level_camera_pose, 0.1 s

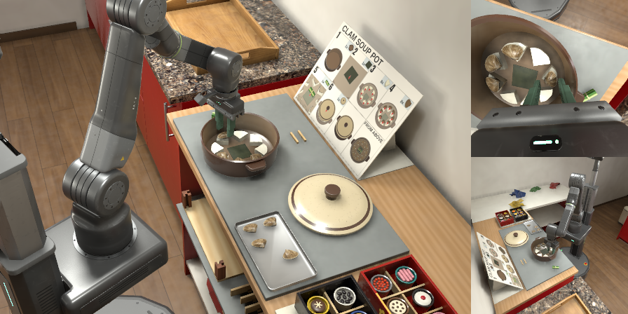R -4 1106 1351, 0 100 0, -68 0 73, 36. Base. Camera 1179, 2 67 74, 100 -2 0
R499777588500600500432500573036 B500500500

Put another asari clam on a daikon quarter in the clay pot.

R501769579500600500433500574036
